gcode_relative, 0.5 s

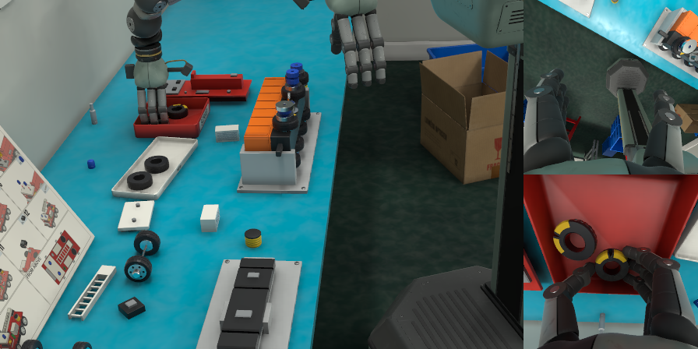R 708 -317 23, 1 0 -100, 24 97 0, 48, tips 0 -32 145, 23 25 146, 0 34 147, -23 25 146. L 421 243 318, 0 0 -100, 0 -100 0, 126, tips 0 76 145, 23 -74 147, 0 -74 147, -23 -74 147. Base. Camera 826 1428 808, -17 -86 -49, -97 24 -7

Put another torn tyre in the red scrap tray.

T1 G91 G1 X-0.3 Y0.1 Z20.3 A0.0 B0.0 C0.0 S61.5
T1 M100 (thumb) 0.0 -9.9 0.3
T1 M100 (index) 0.0 11.0 0.2
T1 M100 (middle) 0.0 10.0 0.3
T1 M100 (ring) 0.0 10.9 0.2
